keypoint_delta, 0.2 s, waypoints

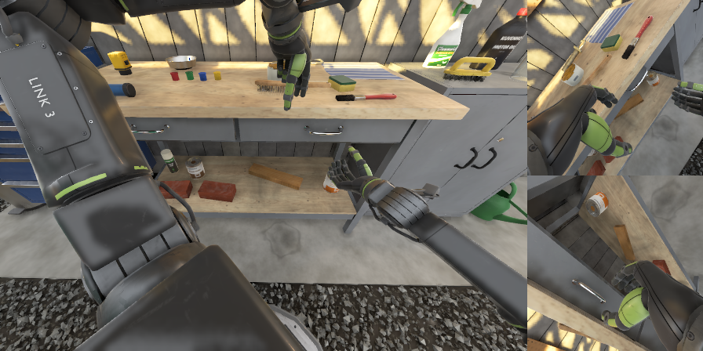R 251 329 424, -18 -29 94, 0 96 29, 51, tips 15 14 124, 21 79 125, 4 79 125, -13 80 121, -28 82 109. L 74 156 438, 0 100 -1, -43 -1 -90, 78, tips 15 0 125, 24 -93 125, 7 -94 126, -10 -40 66, -21 -39 59. Camera 1127, 0 69 72, 100 0 0

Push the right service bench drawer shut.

done
